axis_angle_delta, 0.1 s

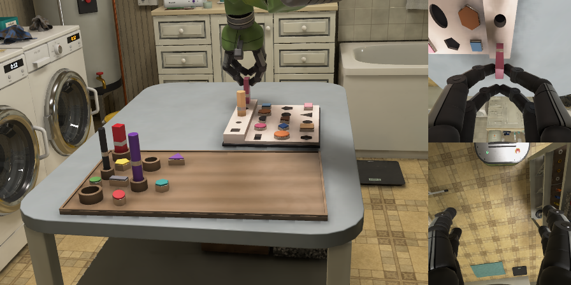R 388 -29 127, 0 0 -100, 0 100 0, 126, tips 18 -74 147, 18 74 147, -18 74 147, -18 -74 147. L 637 584 90, 42 6 -91, -14 99 0, 7, tips 19 11 147, 18 -12 146, -18 -5 146, -18 6 145. Base. Camera -523 235 401, 87 33 -37, 34 -94 -5

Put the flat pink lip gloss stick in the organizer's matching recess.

right position: 0.0 0.1 0.0; rotation: 0.66 -0.75 0.00 0.1
left position: 0.0 0.0 0.0; gripper: 0.1; thumb: 0.0 -0.1 0.0; index: 0.0 0.1 0.0; middle: 0.0 0.1 0.0; ring: 0.0 -0.1 0.0
base: 0.0 0.0 0.0
